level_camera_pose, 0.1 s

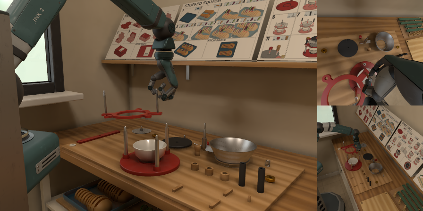R -12 145 941, -59 80 12, 79 60 -15, 4, tips 18 32 108, 19 58 106, 7 45 63. Base. Camera 382, 0 18 98, 100 0 0
R497536485441580512579560485004t500500500i500500500m500500500 B500500500

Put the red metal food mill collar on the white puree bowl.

R501536475444580523574560470000t500509493i501493499
